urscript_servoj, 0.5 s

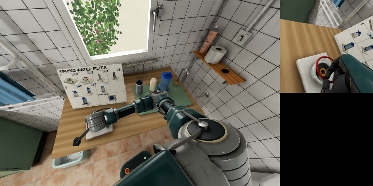R joints 46 22 -79 117 21 -85 61, 407 94 70, -6 -3 -100, 90 42 -7, 0, tips 17 37 106, 19 53 108, 7 45 64, -10 42 58, -22 42 52. Torso joints 805. Base. Head -31 53. Camera 117 -40 658, 51 -31 -80, -51 -86 0
servoj([0.8066, 0.3766, -1.3792, 2.0340, 0.3688, -1.4781, 1.0569])
rq_move(255)
set_thumb([0.017, 0.037, 0.106])
set_index([0.019, 0.053, 0.108])
set_middle([0.007, 0.045, 0.064])
set_ring([-0.010, 0.042, 0.058])
set_little([-0.022, 0.042, 0.052])
set_torso([0.805])
set_base([0.000, 0.000, 0.0000])
set_head([-0.5402, 0.9255])

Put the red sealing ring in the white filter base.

servoj([0.7280, 0.4599, -1.3540, 2.0316, 0.3617, -1.2891, 1.0673])
rq_move(254)
set_thumb([0.018, 0.040, 0.105])
set_index([0.019, 0.050, 0.106])
set_ring([-0.010, 0.041, 0.058])
set_little([-0.021, 0.042, 0.052])
